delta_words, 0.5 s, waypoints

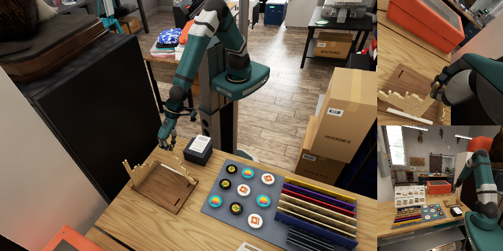R -171 726 652, 4 100 -5, -72 0 -70, 1, tips 15 39 124, 23 54 125, 6 55 125. Base. Camera 1845, -9 68 73, 99 13 0

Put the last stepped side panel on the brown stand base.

R left 67 down 30 near 19 tipaway 12 ccw 26 tipleft 19 close 1t501514494i498493497m500493497 B500500500
